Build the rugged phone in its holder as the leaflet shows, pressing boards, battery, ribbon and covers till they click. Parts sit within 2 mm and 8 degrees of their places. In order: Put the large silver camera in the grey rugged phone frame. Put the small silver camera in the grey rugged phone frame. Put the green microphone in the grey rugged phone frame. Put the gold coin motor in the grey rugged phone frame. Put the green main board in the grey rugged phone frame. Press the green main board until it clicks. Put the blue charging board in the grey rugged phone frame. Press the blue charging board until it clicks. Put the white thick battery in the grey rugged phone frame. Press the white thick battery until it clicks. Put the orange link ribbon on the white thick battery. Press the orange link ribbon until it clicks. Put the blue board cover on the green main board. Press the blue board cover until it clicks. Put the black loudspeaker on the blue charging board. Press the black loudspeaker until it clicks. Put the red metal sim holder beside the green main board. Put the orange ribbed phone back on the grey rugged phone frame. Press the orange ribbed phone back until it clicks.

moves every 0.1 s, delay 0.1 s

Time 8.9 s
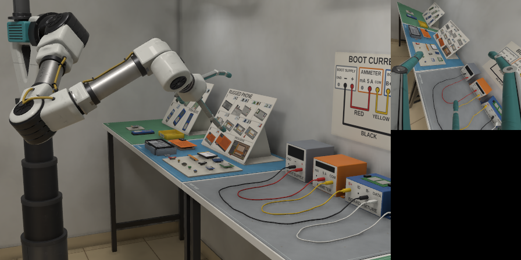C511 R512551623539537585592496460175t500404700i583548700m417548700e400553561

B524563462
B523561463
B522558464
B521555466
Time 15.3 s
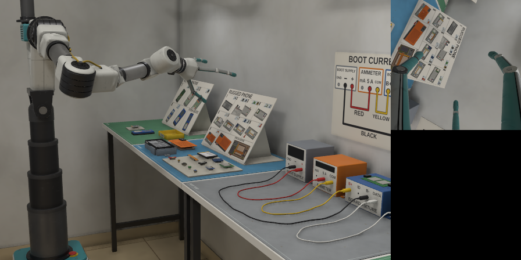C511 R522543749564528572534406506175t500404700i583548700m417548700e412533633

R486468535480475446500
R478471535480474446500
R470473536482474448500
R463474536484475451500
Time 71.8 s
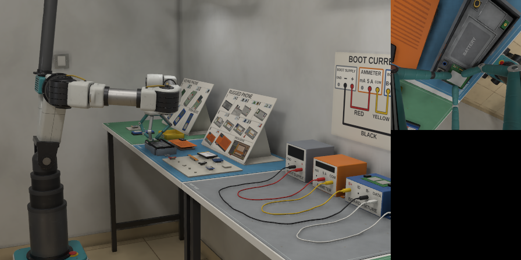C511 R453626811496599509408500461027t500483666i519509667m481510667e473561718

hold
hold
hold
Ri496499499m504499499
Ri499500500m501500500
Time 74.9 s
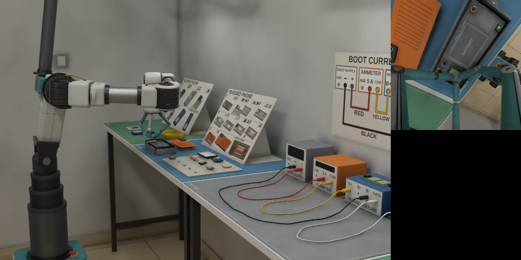C511 R454625810499600503408500461009t500491667i510505667m490506667e473558722

R499504500498500499500t500505500i496498500m504498500
R499507500i496498500m504498500
R499510500i496497500m504497500
R499510500t500501499i499499499m500499500
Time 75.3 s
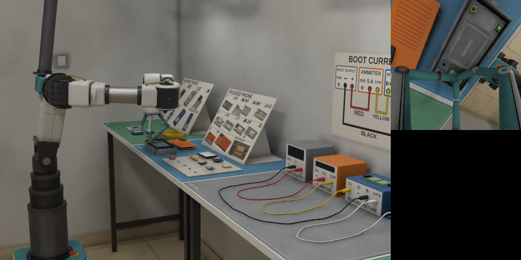C511 R454626810501600500408501461000t500496668i506504668m494504668e473559724

R498510500t500505497i494496496m505496496
R498511500t500513491i485491489m515491489
R498511500t500520486i476486482m523486482
R498510500t500522485i474485481m525485481
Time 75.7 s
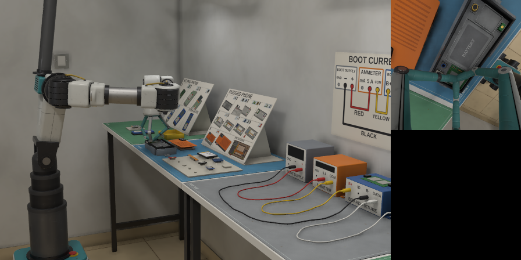C511 R454628810501600501408501461000t500497665i506503666m495504666e473560724

R498508500t500521486
R498504500
R498499500
R498491500
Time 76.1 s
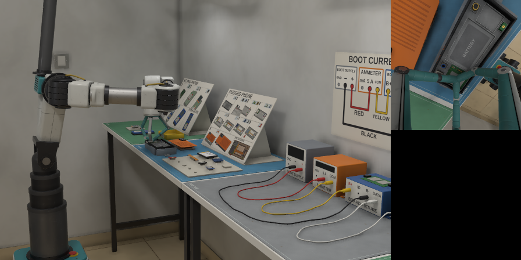C511 R454628810500600501408501461000t500498664i505503664m496504665e473560724

R498482500t500520486
R498477500i475485482
R498478500
R499486500
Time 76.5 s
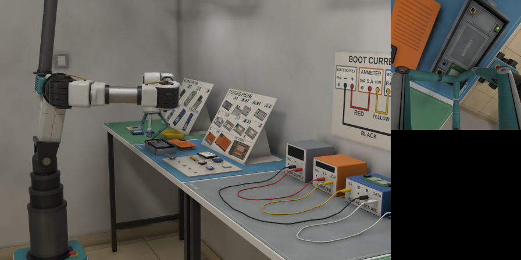C511 R454624810501600500408501461000t500498665i505503665m496504665e473558724

hold
hold
hold
R500499498500501500500t500518487i477487484m522486484
R503499494500503499500t500510492i485492490m514491490
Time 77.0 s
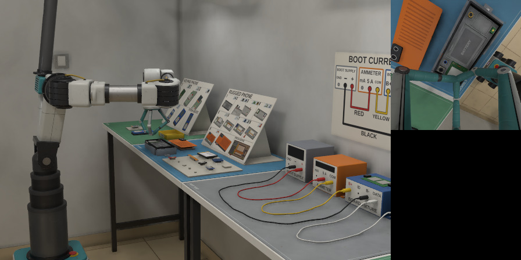C511 R454621810501600500408501461000t500498665i505503665m496504665e473556724

R508499486500506499500t500495498i500500498m500500498
R513499479500510500500t500484502i510507502m489506502
R518499470500514500500t500484503i512508503m488508503
R522499463500517500500t500489503m490506503
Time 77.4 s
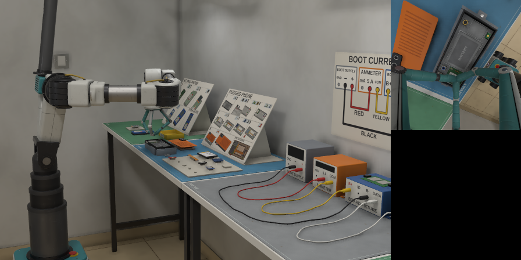C511 R457620806501600500405501468003t500492664i506504664m494504665e473556719

R528499454500520500500t500497501i504502501
R533499447500524500500m499500500
R538500439500527500500t500501500m500499500e489499436
R541499434500530500500i499499500e484498433
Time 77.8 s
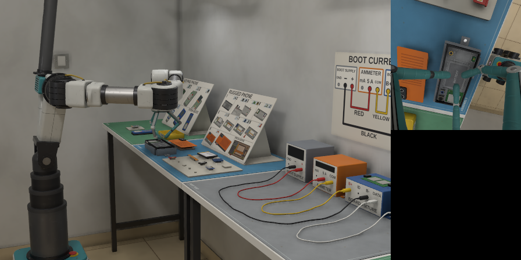C511 R467620790501600501400501492025t500481667i516510668m484510668e472556701

R543499431500531500500e480498435
R543499430499531500500t500501501i499499500m501499500
R543499430499531500500
R543499431499531500500t500501500
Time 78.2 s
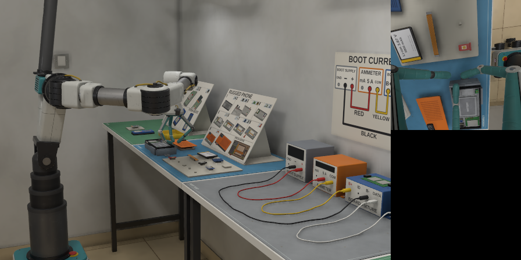C511 R482621765501600501404501529023t500482667i515509668m484509668e466556678

R543499431500532500500
R543499431500531500500
R541498434499530500500
R538498439499527500500e482496476
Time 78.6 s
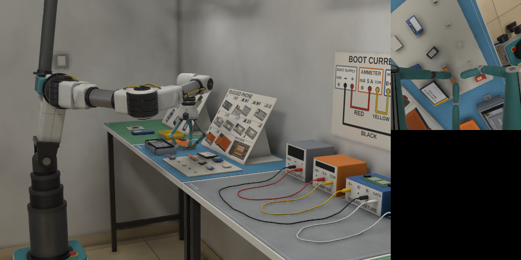C511 R498621740500600501423500564022t500483667i515509668m485509668e456556661

R533500448499524500500
R528502455499520499500
R522510463499517499500
R517517471499513499500
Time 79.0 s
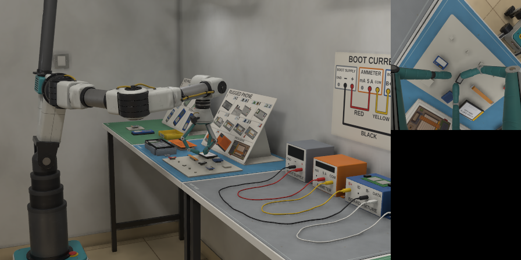C511 R511621719500600500447500585022t500483667i515509668m485509668e451555654

R512520480500509499500
R507517488500506499500
R503510494
hold
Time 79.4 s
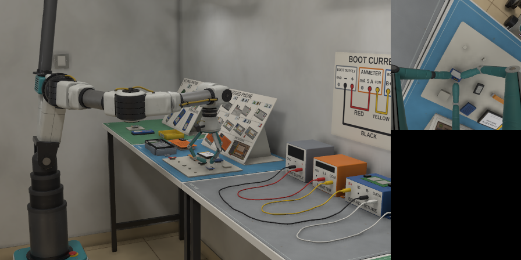C511 R516628710500600500459500591022t500483667i515509668m485509668e449557652

hold
hold
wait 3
R499498502
hold
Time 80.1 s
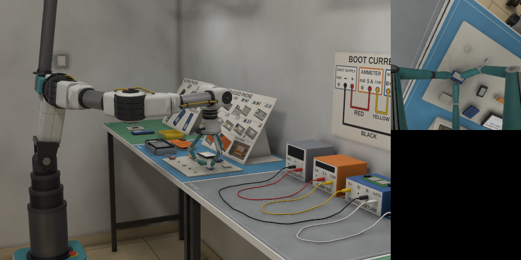C511 R517629710501600500460500592022t500483667i515509668m485509668e449557651

hold
hold
R498502500
R497506500500500501500
R497508500
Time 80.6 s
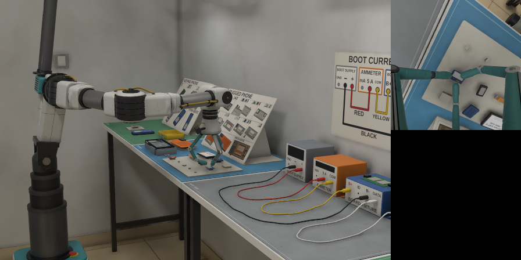C511 R517629710501600500460500592022t500483667i515509668m485509668e449557652

R499506500
R499503500
hold
hold
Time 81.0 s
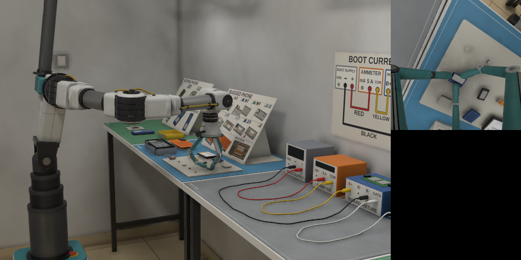C511 R517632710500600500460500592022t500483667i515509668m485509668e449558652

hold
Rt500505500i496497500m504497500
hold
Rt500505500i496497500m504497500
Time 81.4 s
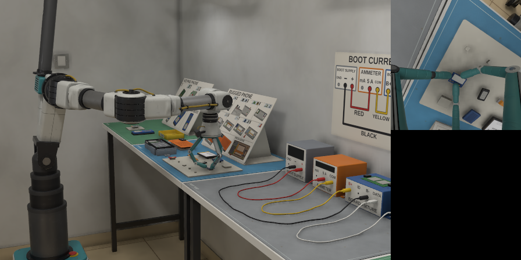C511 R517632710500600500460500592020t500484667i514509668m486508668e449558652

Rt500505500i501501500m505498500
Rt500501499i497499498m503499498
Rt500503497i494497496m505497496
R499498501t500501498i494497497m504498497
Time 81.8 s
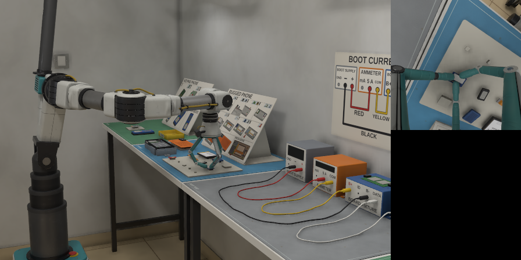C511 R517632710500600500460500592013t500489667i513507668m489506668e449558652

R499495501500500499500i496498498m503499498
R499490501
R498485501
R499484501
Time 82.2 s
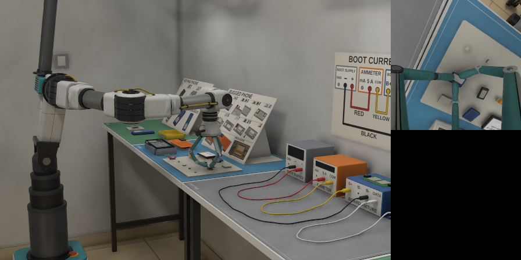C511 R517631710500600500460500592013t500489666i513507667m488505667e449558651

R499485501
R499489500t500501500i495498498m504499498
hold
hold
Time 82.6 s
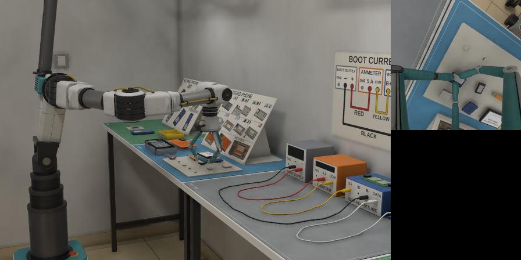C511 R517626710500600500460500592013t500489666i513507667m488505667e449557651

hold
R496492505500497500500
R492486511499494500500
R485483521499488499500t500502499
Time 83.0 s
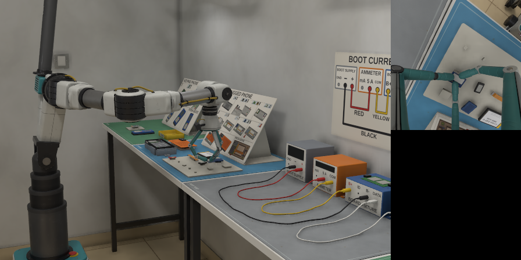C511 R516625711500600500458500591013t500489666i513507667m488505667e449556652

R478486531498481499500m505499498
R470491543497473499500e510496512
R463495553496466500500i494497497
R457497563496460501500
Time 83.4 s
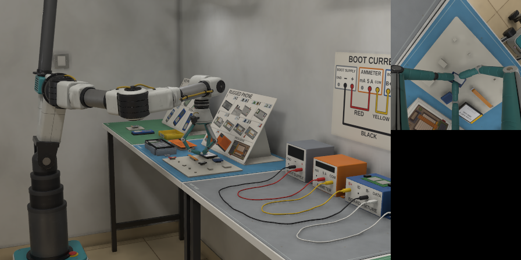C511 R508621722502600497436503577012t500489666i513507668m488505667e451555654

R453498568495457501500
R452499571495455502500
R451499571495455502500e528499549
R452499570495456503500e527497555
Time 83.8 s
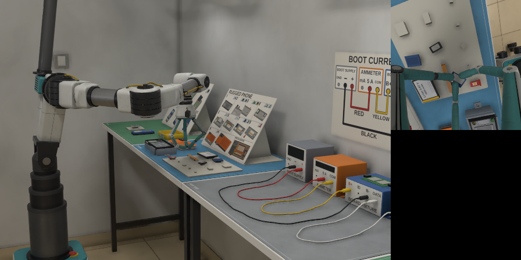C511 R492621747504600492406506532012t500489666i513507668m488505667e460555666

R453499568495457503500
R457498562495461503500
R462500553495466503500
R471503540496474503500
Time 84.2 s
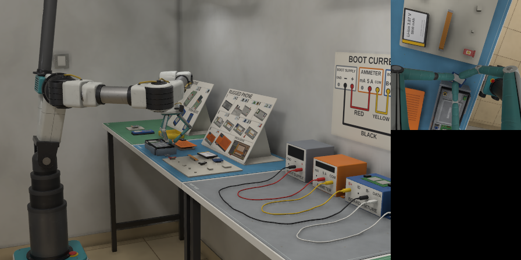C511 R477621770505599488402503480012t500489666i513507668m488505667e469554688

R479508529498481502500
R487511517499489502500
R493512509500495501500
hold
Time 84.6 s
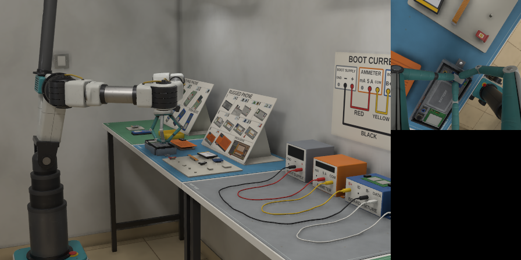C511 R470624780506599485409499459012t500489666i513507668m488505667e472555702

R498503501
hold
Ri494498497
hold
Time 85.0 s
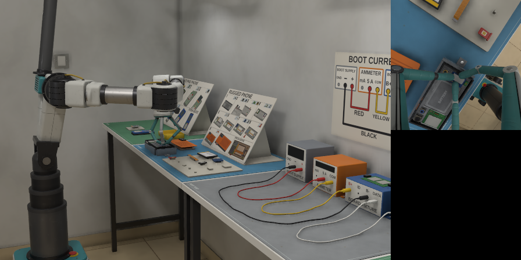C511 R469625781505599486409499459012t500489666i513507668m488505667e472556702

hold
R499501500500500499500
R498503500
R498504500
R498503501
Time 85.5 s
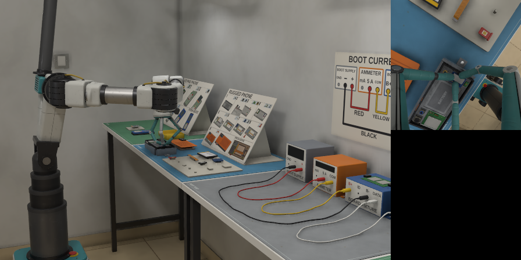C511 R469626780506599486409500459012t500489666i513507667m488505667e472557702

hold
R499500501
R499499500
hold
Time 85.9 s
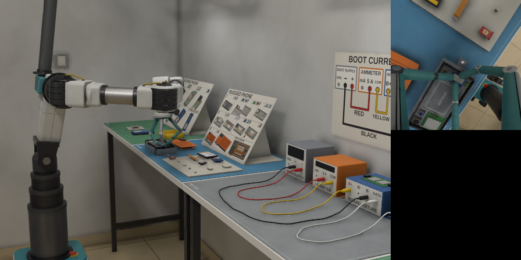C511 R469627781506599486409500459012t500489666i513507667m488505667e472557702

hold
hold
Ri496498498m504499499
Rt500501500i498499500m501500500
Rt500499500i501500500m499500500
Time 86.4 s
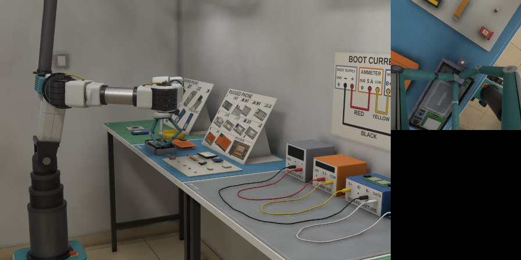C511 R469627780506599486409500459012t500489666i513507667m488505668e472557702

Rt500498500i501501500m499501500
Rt500497500i502501500m498501500
hold
Ri502501500
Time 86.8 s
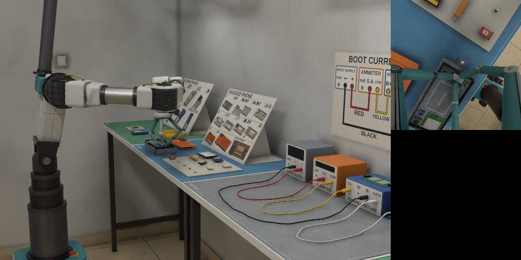C511 R469627780506599486409500459017t500487666i514508668m487506668e472557702

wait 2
R499496500
R499493500
R499490501t500499500i499500500m500501500
R498489501t500498501i498500500
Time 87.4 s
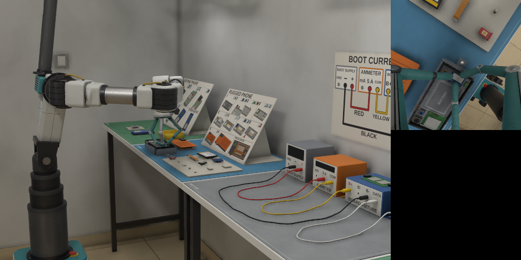C511 R469626780506599486409500459018t500486666i516508668m486506668e472557702

R499492501
Rm500501500
hold
hold
R498499500500507498500t500505500i496497500m505497500
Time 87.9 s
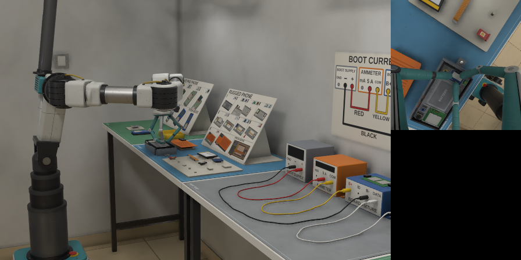C511 R469624780506599486409500459019t500485667i514508667m486508668e472556702

R497499500500516496500
R496500501499528494500t500505500i496497500m505497500e501497505
R496502501499535493500t500505500i496498500m505497500e501488508
R496504501499534493500t500505500i496498500m505497500e501487507
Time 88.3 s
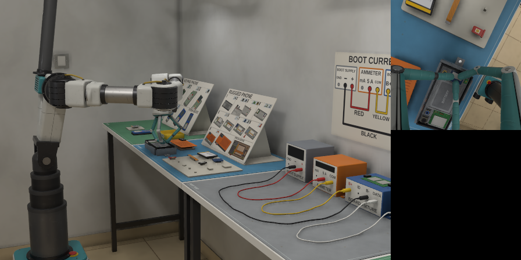C511 R469624780507599485403503475008t500490667i510505667m491505668e473555703

R496507500499527495500t500505500i496498500m505497500
R497509500500516497500t500505500i496498500
R498511500t500501500i499499500m501499499
R499510501t500503498i496498498m505497497
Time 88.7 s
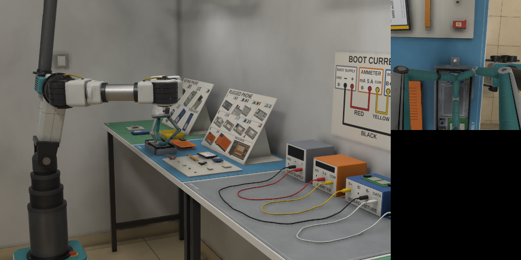C511 R468626780508598481401510510000t500494668i506504668m495503669e473553706

R499510500t500507496i492495495m509495495
R499511500t500515490i483490488m518490488
R499511500t500522484i475486480m526485480
Ri474486480m526484480
